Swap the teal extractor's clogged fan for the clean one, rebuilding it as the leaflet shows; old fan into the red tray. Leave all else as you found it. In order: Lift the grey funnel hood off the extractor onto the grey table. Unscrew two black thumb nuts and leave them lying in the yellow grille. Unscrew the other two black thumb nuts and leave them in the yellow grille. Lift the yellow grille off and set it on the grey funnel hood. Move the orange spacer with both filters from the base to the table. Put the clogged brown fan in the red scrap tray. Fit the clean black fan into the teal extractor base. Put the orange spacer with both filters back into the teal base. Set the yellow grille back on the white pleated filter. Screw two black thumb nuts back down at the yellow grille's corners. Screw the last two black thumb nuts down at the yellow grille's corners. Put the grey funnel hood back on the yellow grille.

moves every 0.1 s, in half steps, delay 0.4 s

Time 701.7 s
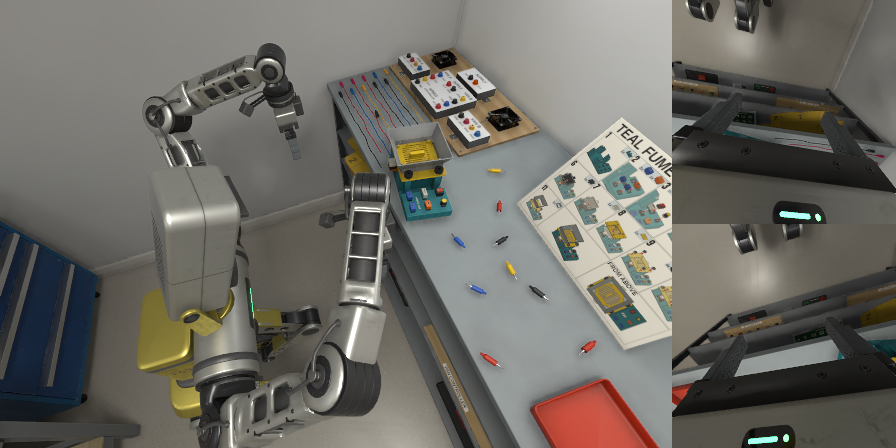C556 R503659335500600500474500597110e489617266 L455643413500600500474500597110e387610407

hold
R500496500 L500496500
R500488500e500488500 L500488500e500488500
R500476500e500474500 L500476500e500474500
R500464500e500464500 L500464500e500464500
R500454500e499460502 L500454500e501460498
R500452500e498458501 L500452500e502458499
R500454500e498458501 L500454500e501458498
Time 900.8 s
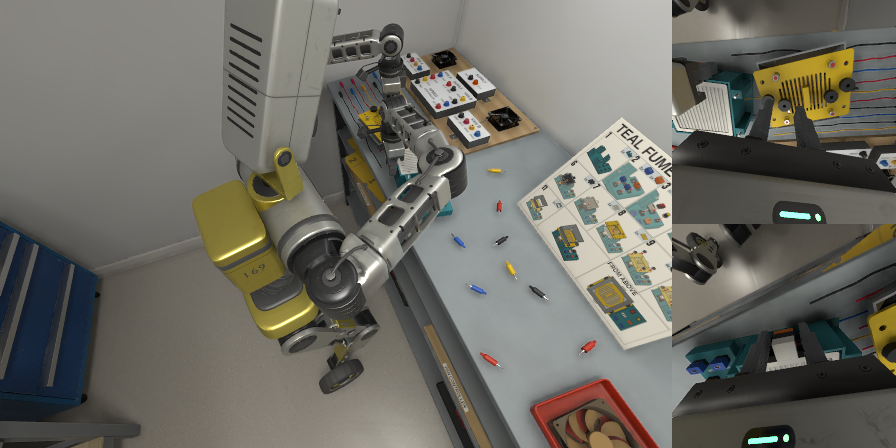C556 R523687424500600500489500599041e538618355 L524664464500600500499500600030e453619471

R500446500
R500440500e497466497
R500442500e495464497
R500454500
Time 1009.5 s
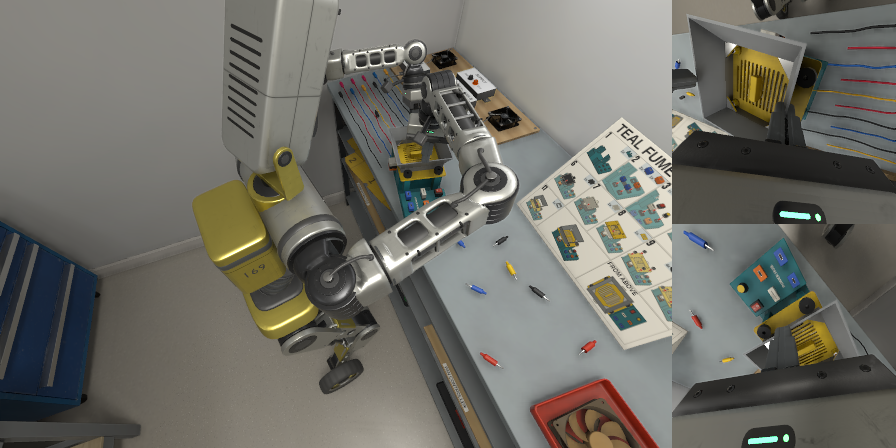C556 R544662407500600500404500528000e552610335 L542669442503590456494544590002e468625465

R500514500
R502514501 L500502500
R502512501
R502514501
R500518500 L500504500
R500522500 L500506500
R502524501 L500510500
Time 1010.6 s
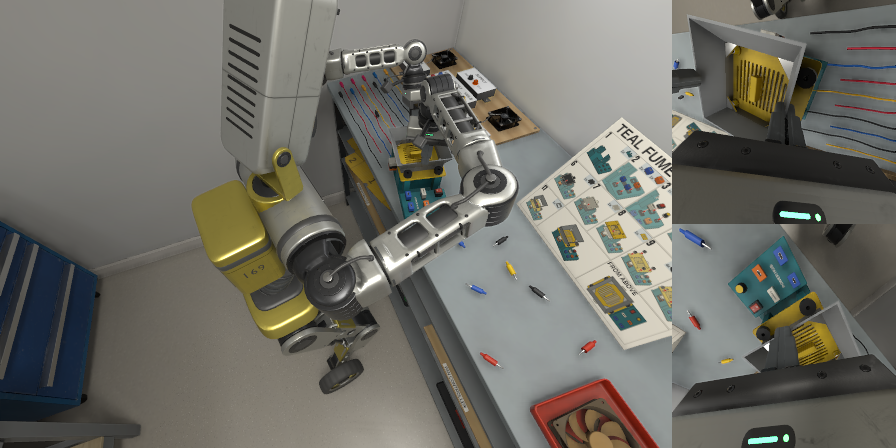C556 R544664406501600500404501528000e552612335 L541669442503590457494543590002e468625465

R502504501e498492499
R500498500
R500490500 L499520502
R501486502 L499514502
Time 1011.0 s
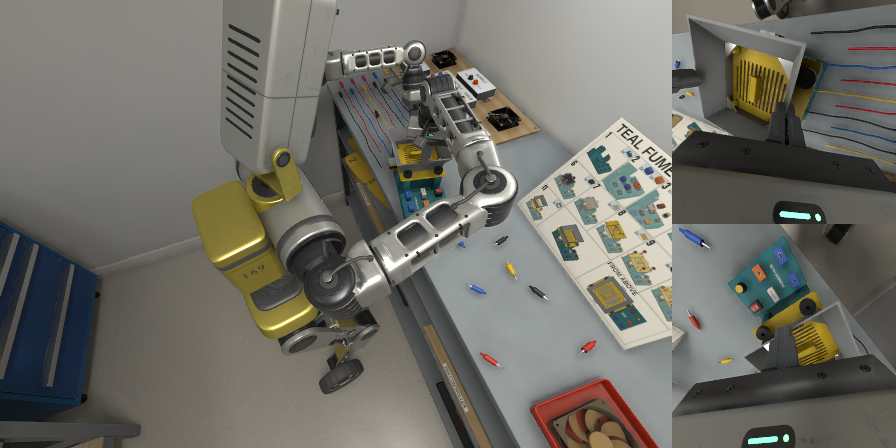C556 R544664407501600500404500528000e552611335 L541669442503590456494544590002e468625465

R503490503 L500510500
L500504500
R500500500 L500498500
L500494500
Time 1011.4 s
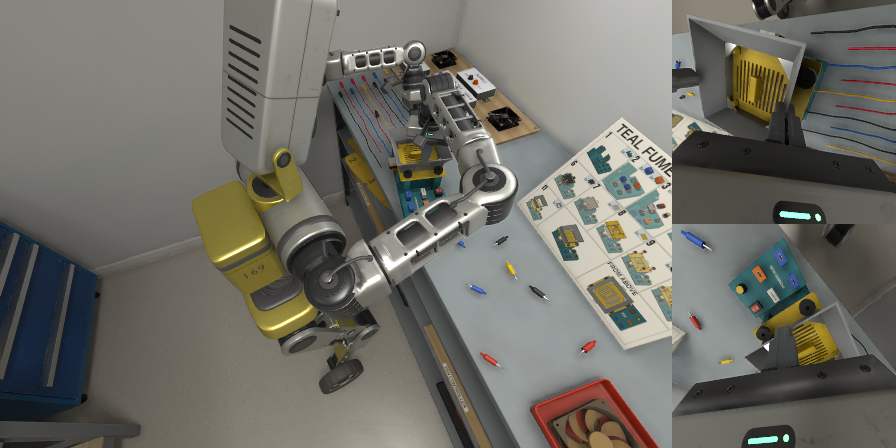C556 R544662406500600500404500528000e552610335 L541669442503590456494544590002e468625465

hold
hold
hold
hold
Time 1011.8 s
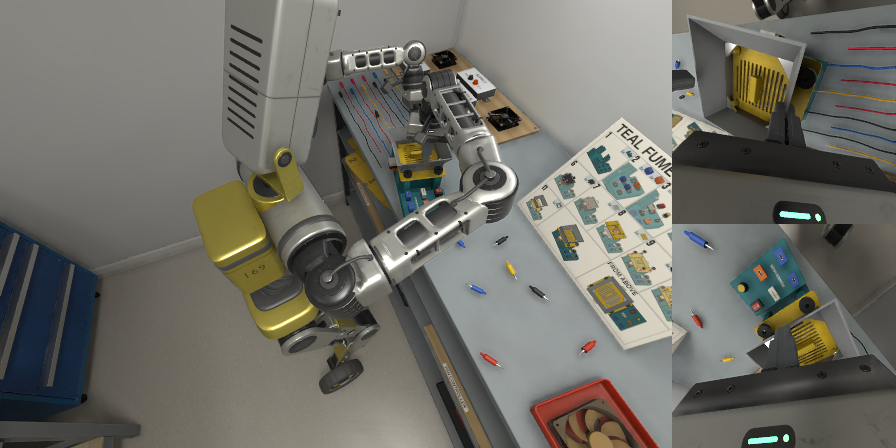C556 R544661407500600500404500528000e552610335 L541669442503590456493544590002e468625466

hold
R500476500 L500496500
R499454498 L499498502
R489448493502502501500
R480458489502508499500 L500498500500500500534
R474470483503520497500
R466480479505530497540 L499494502
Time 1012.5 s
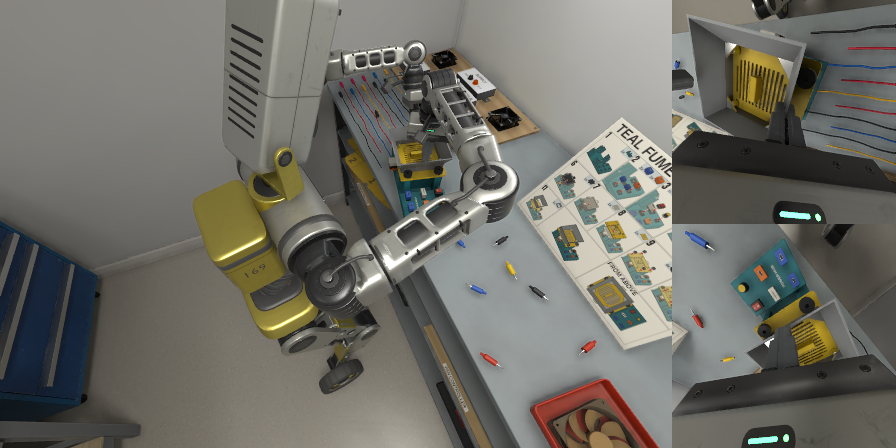C556 R544658407500600500404500528000e551607335 L542669442503590456494544590002e468625465

R461484477505534497540 L497482510
R457484474505536497540e502474478 L497462520e502476499
R454484471505536495540 L493448527
R454486471505536495500 L486442529502502501500
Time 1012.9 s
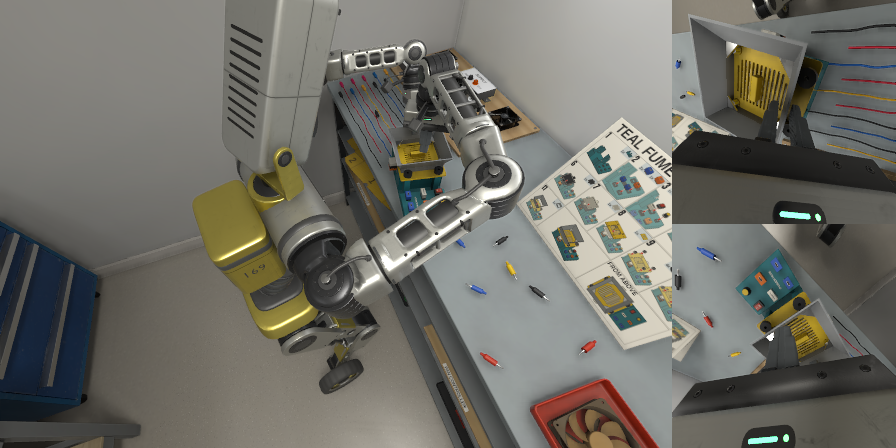C556 R539650404502600502407501538000e552603331 L542669442503590456494544590036e468625465

R454486471507536498500 L472450528513500497500
R456484472507536498500 L458460524524498496540
R458484472505534497500 L442464522531498494540
R465488476503530497500 L434466524533498492529
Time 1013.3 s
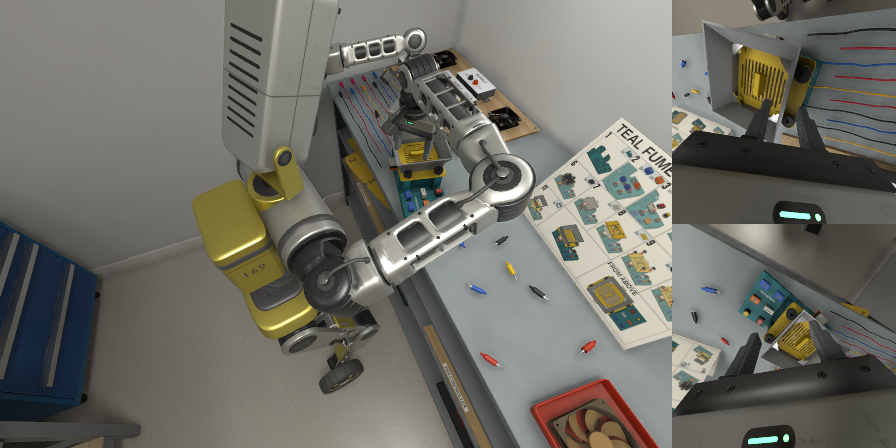C556 R530646398506600505421502561080e552597327 L540660447503590456494544590036e467620466

R479494486502518499500 L430466523533498492500
L432466521533498492500
R500500500 L441470519529498493500
L452476516522498496500e456486503
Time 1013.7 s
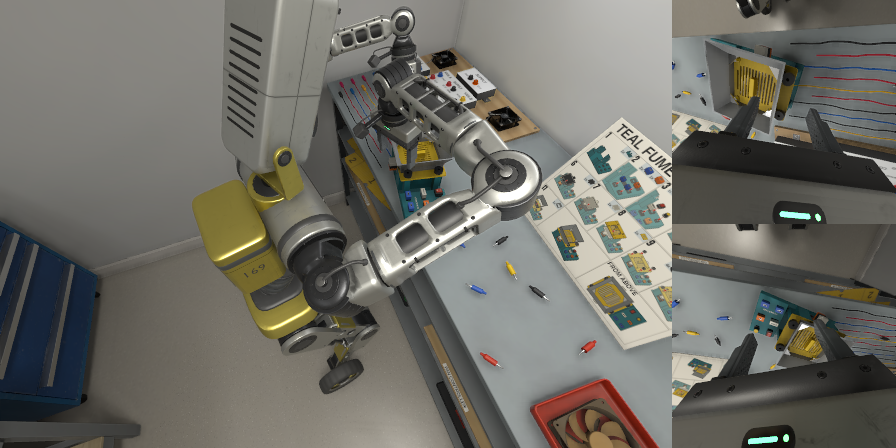C556 R520643392511599508440500580080e550592325 L530650452507596474494526596080e454615470

L473488509513500499500
hold
L500500500
hold
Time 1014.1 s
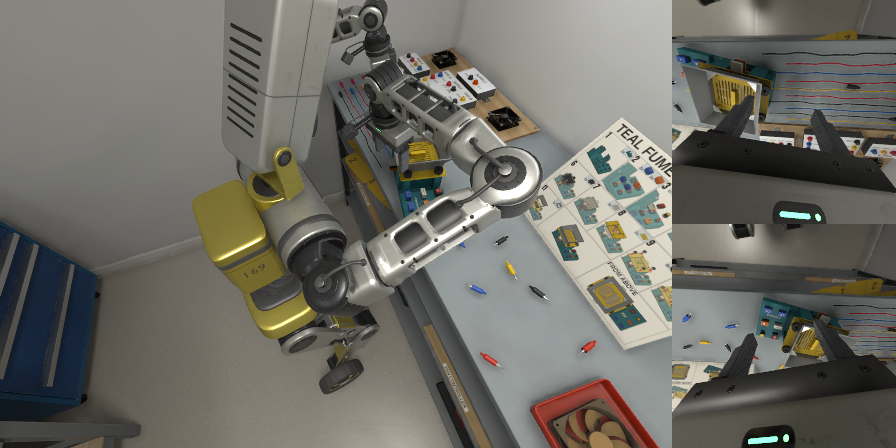C556 R519642390511599508444500583080e550592325 L516643457514599497493504600080e441612472

hold
hold
hold
hold
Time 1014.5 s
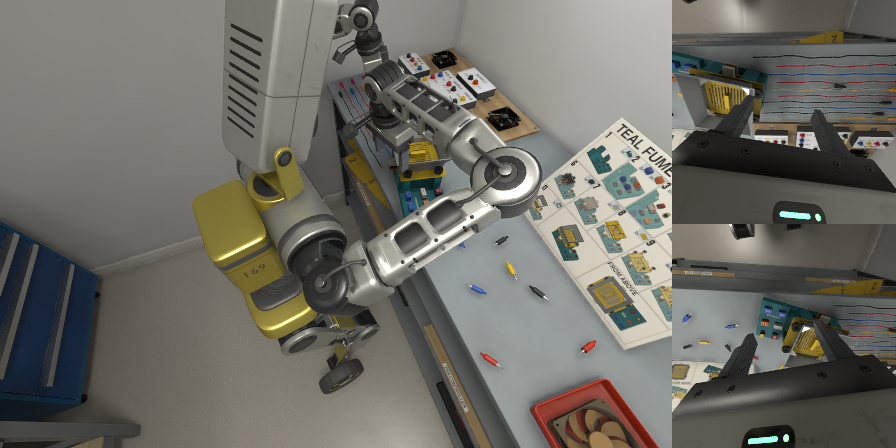C556 R519642391511599508444500583080e550592325 L514642458514599501494500600080e440611472

hold
hold
hold
hold
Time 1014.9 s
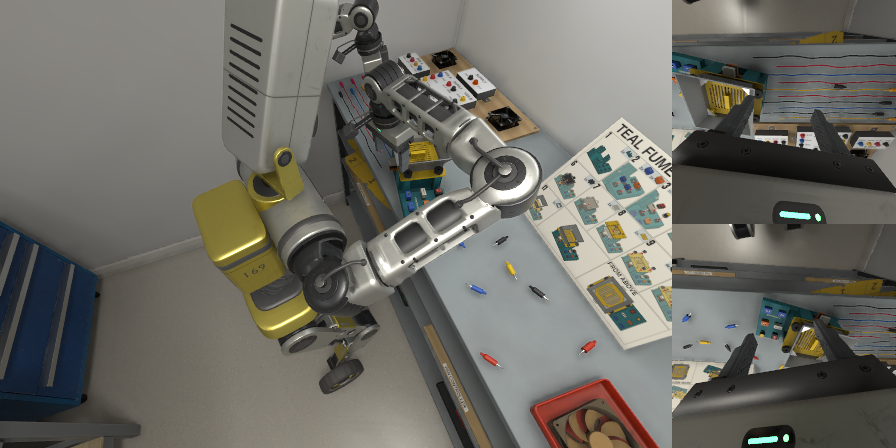C556 R519642391511599508444500583080e550592325 L514642458514599501494500600080e440611472

hold
hold
hold
